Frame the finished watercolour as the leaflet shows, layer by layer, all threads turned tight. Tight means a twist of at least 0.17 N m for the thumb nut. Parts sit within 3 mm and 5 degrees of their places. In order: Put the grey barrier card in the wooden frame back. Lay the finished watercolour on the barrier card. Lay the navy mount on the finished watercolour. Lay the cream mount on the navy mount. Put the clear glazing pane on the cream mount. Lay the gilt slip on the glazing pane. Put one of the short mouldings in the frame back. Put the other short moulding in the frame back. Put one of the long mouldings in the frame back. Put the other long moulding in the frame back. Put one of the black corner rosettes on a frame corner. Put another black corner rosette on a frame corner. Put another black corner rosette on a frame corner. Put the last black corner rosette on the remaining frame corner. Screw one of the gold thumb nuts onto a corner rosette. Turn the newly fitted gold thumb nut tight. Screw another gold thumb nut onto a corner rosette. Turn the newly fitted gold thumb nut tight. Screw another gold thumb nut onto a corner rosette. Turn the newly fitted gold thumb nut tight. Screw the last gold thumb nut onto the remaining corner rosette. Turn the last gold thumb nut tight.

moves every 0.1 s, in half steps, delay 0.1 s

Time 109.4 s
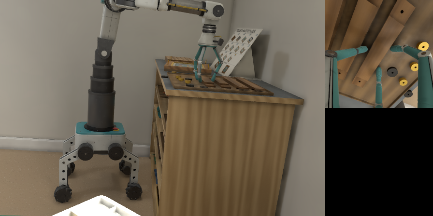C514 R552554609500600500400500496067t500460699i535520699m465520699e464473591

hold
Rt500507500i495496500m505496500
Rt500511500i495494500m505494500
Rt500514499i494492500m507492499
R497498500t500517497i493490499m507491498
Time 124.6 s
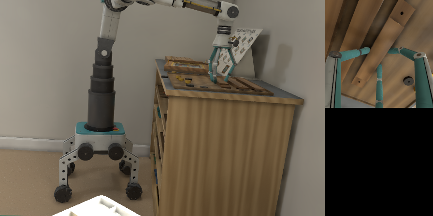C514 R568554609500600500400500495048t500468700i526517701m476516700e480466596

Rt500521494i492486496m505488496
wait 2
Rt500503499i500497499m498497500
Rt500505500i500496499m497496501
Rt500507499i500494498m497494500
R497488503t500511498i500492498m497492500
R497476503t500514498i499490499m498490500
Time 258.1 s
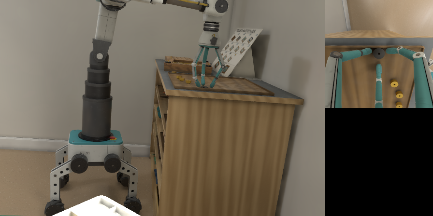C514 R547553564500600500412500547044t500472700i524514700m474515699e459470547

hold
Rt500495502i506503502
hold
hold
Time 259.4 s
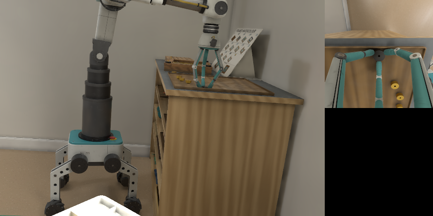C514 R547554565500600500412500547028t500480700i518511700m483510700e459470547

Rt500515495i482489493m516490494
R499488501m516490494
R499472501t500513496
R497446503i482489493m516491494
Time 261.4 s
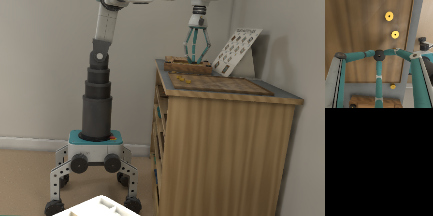C514 R539535618500600500412500547025t500482699i517510699m484510699e479469553

R476498645t500512497i482489494m517493494
R478498644
R478496644
R477496642
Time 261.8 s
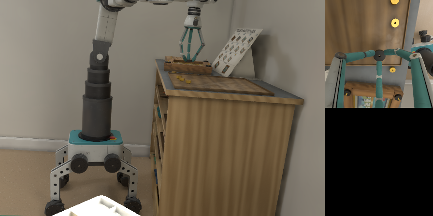C514 R536535642500600500412500547025t500483699i518510700m485511699e497468563

R475498643
R477498642
R477498642i480490492m515491494e589494614
R477498642e582494620
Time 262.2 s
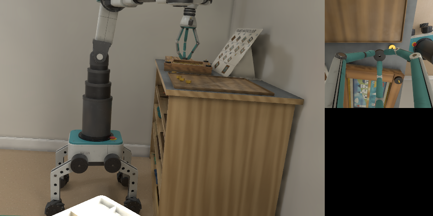C514 R533535666500600500412500547025t500483699i518510700m485511699e516467580

R477498642e573494626
R477500642e566498633
R478498644e557500635
R478498644e548498636
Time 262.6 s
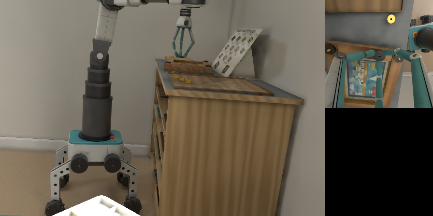C514 R530535689500600499412500547025t500483699i518510699m484510699e530466602

R478496644
R477498642
R477498642
R477498642
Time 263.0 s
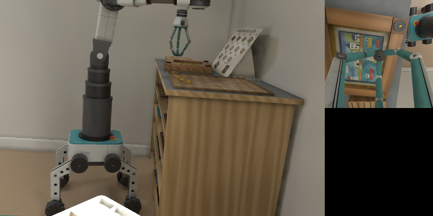C514 R526535714500600499412500547025t500483699i518510699m484510699e538465626

R478498644
R477498642
R477498642
R478498632
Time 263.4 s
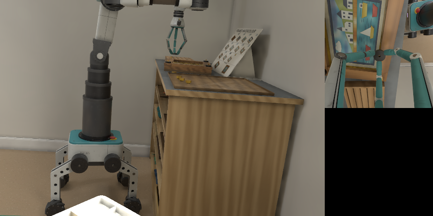C514 R523535738499600499412500547025t500483699i518510699m484510699e539465651

R480500617
R484502589
R491504555
R495506527
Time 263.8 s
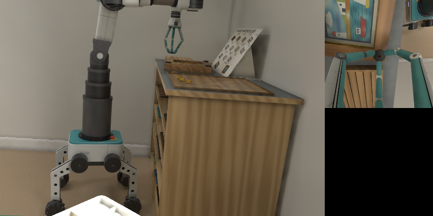C514 R520535758500600499412500547025t500483699i518510699m484510699e535465671

R498510510
R496512504
R497514503
R496512501
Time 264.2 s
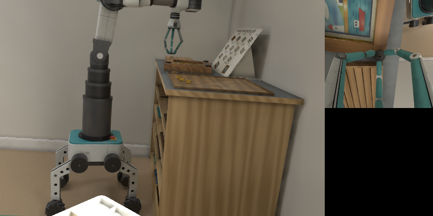C514 R520537761500600500412500547025t500483699i518510699m484510699e534466674

hold
hold
hold
R499498501
hold
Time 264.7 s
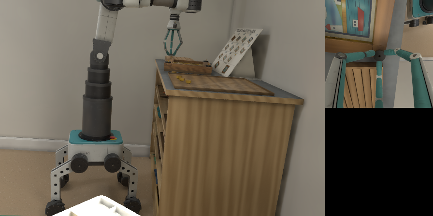C514 R520539761500600500412500547025t500483699i518510699m484510699e534467673

Rt501511497i480490493m516493495
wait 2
R500500503
R500502503
R500506503
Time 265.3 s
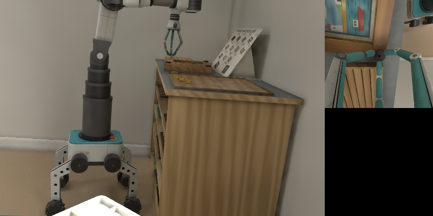C514 R520539761500600500412500547025t500483699i517511699m484510699e534467674

R499506501
R497506500
R497506500
R497506500
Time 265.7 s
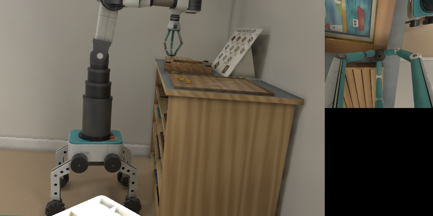C514 R520540762500600500412500547025t500483699i517511699m484510699e534467674

R499506501
R499504501
R499506501
R499508501
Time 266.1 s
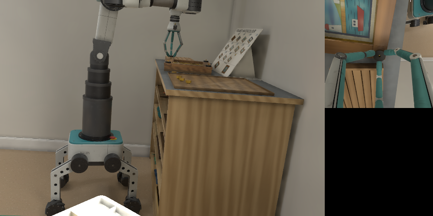C514 R520541762500600500412500547025t500483699i517511699m484510699e534468674

R499512501
R497512500
R497512500
R497512500
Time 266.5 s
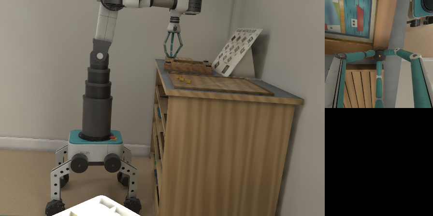C514 R520543761500600500412500547025t500483699i517511699m484510699e534469674

R499512501
R497514503
R499498501
hold
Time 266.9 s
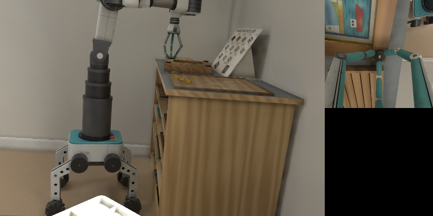C514 R520544761500600500412500547025t500482699i517511699m484510699e534470673

hold
hold
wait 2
Rt501506498i489494496m509496497
Rt500501500i499499500m501500500
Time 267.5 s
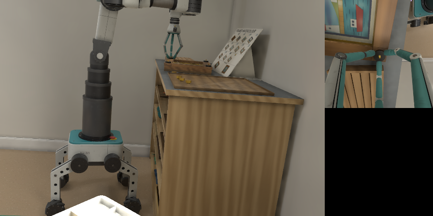C514 R520544761500600500412500547025t500483699i517511699m484510699e534470673

Rt500499500i501500500m499500500
Rt500498500i501501500m499501500
R497500503t500498500i502501500m499501500
Rt500498500i502501500m498501500
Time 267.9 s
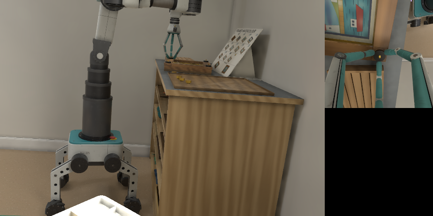C514 R520544761500600500412500547029t500481699i519512699m482511699e534470673

Rt500493500i506504500m494503500
Rt500492500i507504500
Rt500492500i508504500
Rt500495500
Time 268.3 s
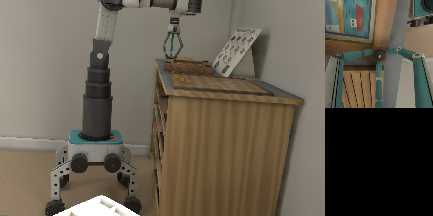C514 R520544762500600500412500547040t500474699i523514699m477514699e534470674

R497490500
R497472500i498499500
R497456500t500501500i497498500
R497452497500498500500t500502500i496498500
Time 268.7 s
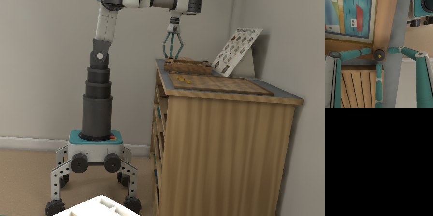C514 R520543761500600500412500547047t500469699i528516699m476514699e534469674

R499462493500494500500
R499474487500490500500
R498482469500480500500t500501500
R499490438499462499500
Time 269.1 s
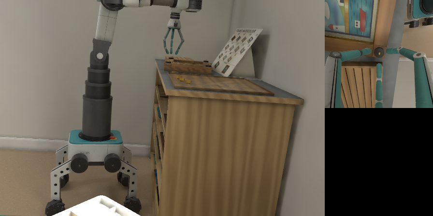C514 R520536760500600500410500544043t500471699i524514699m476514699e535466672

R499494405499444499500
R501498381500428500500
R499498370499420501500
R499498364499418501500
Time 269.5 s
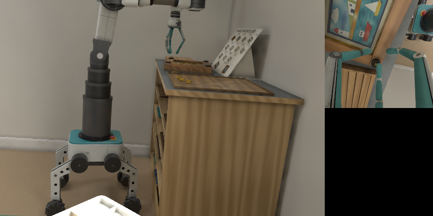C514 R520535747501600501402501518043t500472699i524514699m476514699e538465660

R499498364497418500500
R499498367497418500500
R499498367497416500500
R499498367499416501500
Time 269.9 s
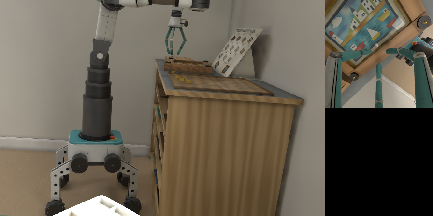C514 R521535724501600501404501471043t500472699i524514699m476514699e539466637

R501498366499416501500
R499498364499416501500
R498500365497416500500
R499498367497416500500e440502356
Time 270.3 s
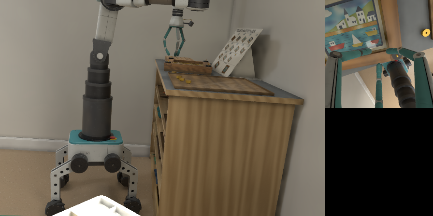C514 R521535701500600501430501429043t500472699i524514699m476514699e535468613

R500500368497418500500e429502356
R500502371497420500500e420502364
R498510384497426500500
R498524407497440500500
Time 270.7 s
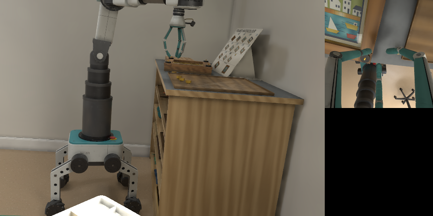C514 R521536678500600501470501405043t500472699i524514699m476514699e524468590

R498538433499458501500
R499552460499474501500
R498554477500484500500
R497544491
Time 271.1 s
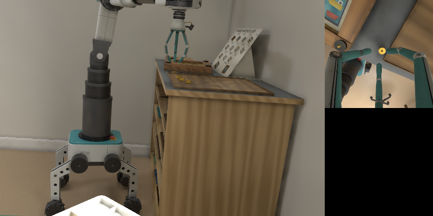C514 R521541665500600500499500400043t500472699i524514699m476514699e513471577

R497526497
R499510501
hold
hold
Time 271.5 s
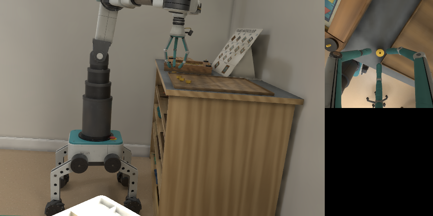C514 R521547663500600500503500400043t500472699i524514699m476514699e512474575

hold
R497510503t500504500i497498500m504497500
R497522503
R497534503t500499500i501500500m500499500
R497536503t500509498i488493497m512493497
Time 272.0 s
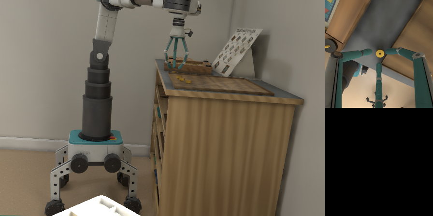C514 R521549663500600500502500400037t500475699i522513699m479512699e512474575

R497528503t500501500i499499500m501500500
R497518503t500508498i490494497m511494497
R499508501t500496501i505503502m494503501
Rm495502501
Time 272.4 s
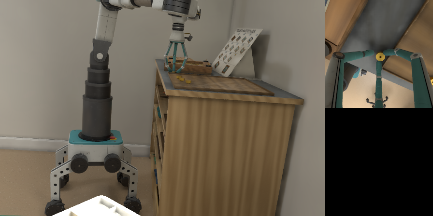C514 R521554663500600500502500400027t500479698i517510698m484510698e512477576

Rt500496502m494504502
Rm498502501
hold
Rm501500500
Rt500505500i496498500m504497500
hold
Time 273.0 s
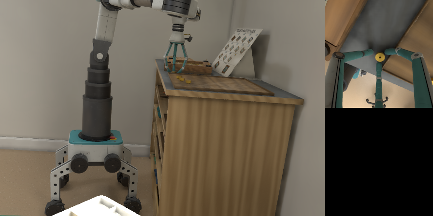C514 R521555663500600500502500400035t500477700i521512699m479512700e512477576

Rt500506500i496498500m504497500
Rt500505500i496498500m505498500
Rt500505500i496498500m505498500
Rt500505500i499500500m505498500
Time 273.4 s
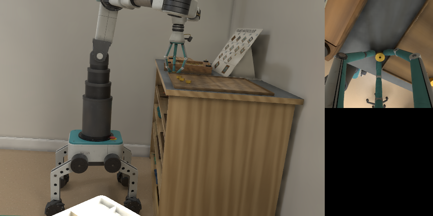C514 R521555663500600500502500400023t500484700i517510699m484509700e512477576

Rt500501500i499499500m502499500
Rt500506498i492495497m508495497
Rt500510496i485491494m514492494
Ri486492495
R497490503
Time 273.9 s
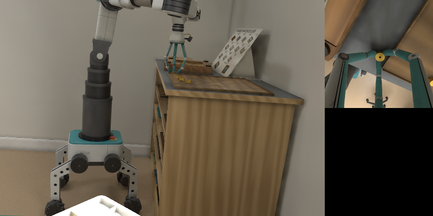C514 R521555663500600500502500400019t500487699i516509699m486508700e512477576

R497474503
R497450503m513494495
R499422501e496466496
R497412506500488500500e500460500
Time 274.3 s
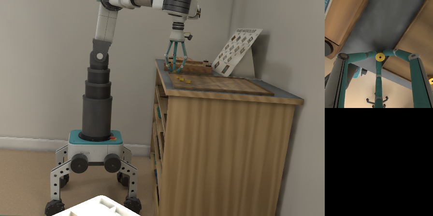C514 R521552664500600500502500400018t500487699i516509699m486508699e512476576

R494418511497470500500
R492438521499442501500
R491458528499418501500
R490472534500400500500
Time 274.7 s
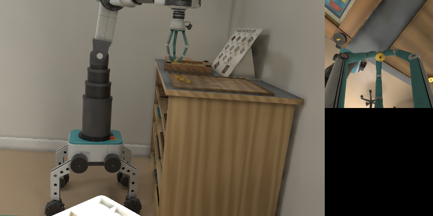C514 R520539665500600500517500401018t500487699i516509699m486508699e514470577

R486484538500392500500
R487492539500388500500t500510497i484491494m515494495e524498532
R487496539500388500500t500511496i482490493m517493494e523498531
R487498539500386500500t500512495i480489492m518492493e522498526
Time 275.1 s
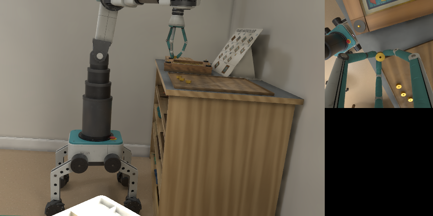C514 R519535670500600500570500428018t500487699i516509699m486508699e519469583

R486498538500386500500e522502529
R487498539500386500500i481490493e522504532
R487498539500386500500t500511497e521504535
R487498539500386500500e520504533
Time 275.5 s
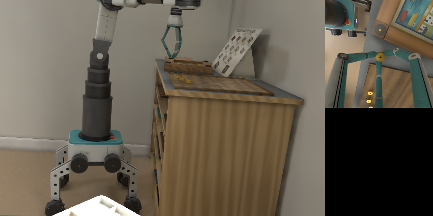C514 R517535677500600500599500486018t500488698i515509699m486508699e523469589

R486498538500386500500e519504532
R486498538500386500500e519506532
R487498539500386500500e519506535
R487498536500390500500e516506532
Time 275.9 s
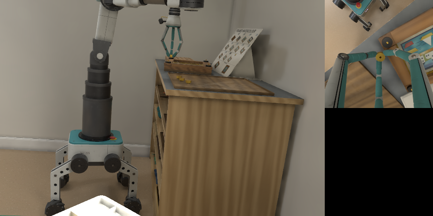C514 R515535683500600500586500550018t500488699i515509699m486508699e527469596

R489498535500398500500e514504530
R489500529500416500500
R491504522500438500500m519492493
R494506514500460500500
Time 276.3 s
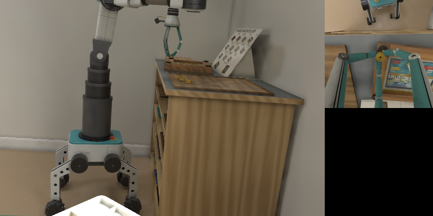C514 R514535689500600500543500590018t500488699i515509699m486508699e531470603

R497508508500476500500
R497510506500488500500
R497510503
R497508503
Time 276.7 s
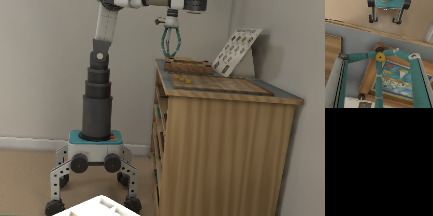C514 R513537690500600500525500597018t500488699i515509699m487508699e532471605

hold
hold
Rm519493493
hold
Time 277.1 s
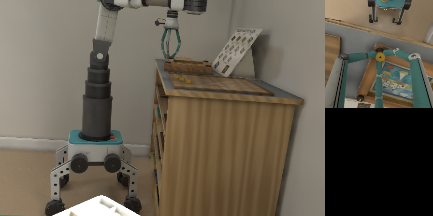C514 R513538691500600500524500597018t500488699i515509699m487508699e532472605

hold
R497498500
hold
R497502500
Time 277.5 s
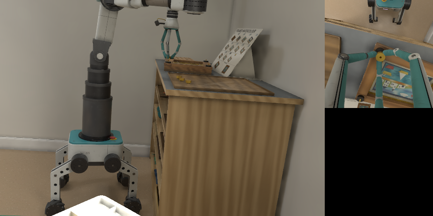C514 R513538691500600500524500597018t500488699i516509699m487509699e532472605

R499504501
R499506501
R499506501
R497506500
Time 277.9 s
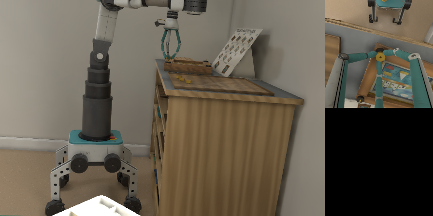C514 R513539690500600500524500597018t500488699i516509699m487509699e531472604

R497508500
R497510503
R497512503t501510497i480490492
R499514501
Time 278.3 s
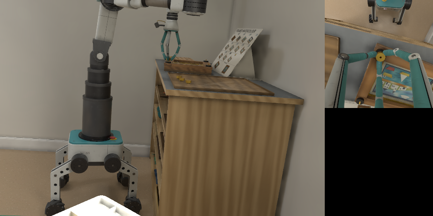C514 R513541690500600500524500597018t500488699i516509699m487509699e531473604

R499498501
hold
R499496501
hold
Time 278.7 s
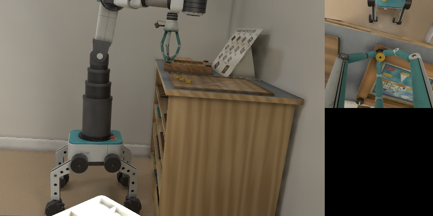C514 R513541690500600500524500597018t500488699i516509699m487509699e531473604

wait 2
R496500501500548500500
R494500503500596500500
R494500503500636500500
R494500505500648500500t501510496i479493492m518491493e499502499
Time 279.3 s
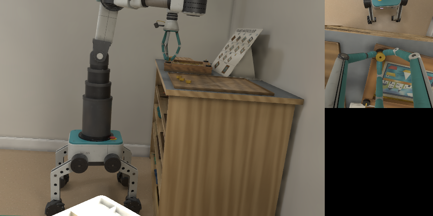C514 R513541690500600500544500590018t500488699i516508699m487510699e531474604

R494500505500650500500t501510496i478495492m517489493e499500499
R496500507500652500500
R496500507500652500500t501510497i477496493m516488493
R498500507500652500500
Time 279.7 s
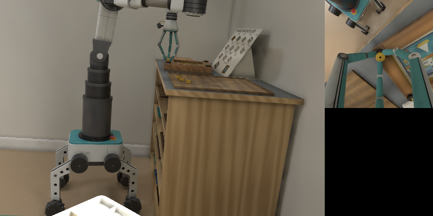C514 R512541691500600500597500525018t500487698i516507699m488510699e532474605

R498500507500650500500e499502499
R500500506500650500500
R501500504500652500500
R501500504499652499500
